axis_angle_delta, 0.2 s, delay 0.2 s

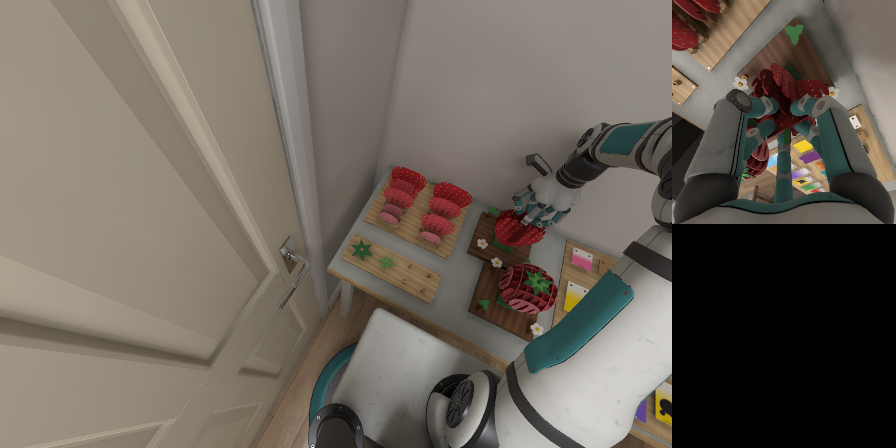R 613 -48 171, -3 0 -100, -5 -100 0, 28, tips 0 -24 145, 22 -3 147, 12 17 146, -12 17 146, -21 -3 146. Base. Camera 1 219 831, 44 24 -87, 48 -88 0

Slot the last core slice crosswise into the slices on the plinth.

position: 0.0 0.1 1.7; rotation: 0.32 -0.55 0.77 0.6; gripper: 3.4; thumb: 0.0 -0.1 0.0; index: 0.3 -0.3 0.0; middle: 0.3 0.3 0.0; ring: -0.2 0.3 0.0; little: -0.4 -0.4 0.0
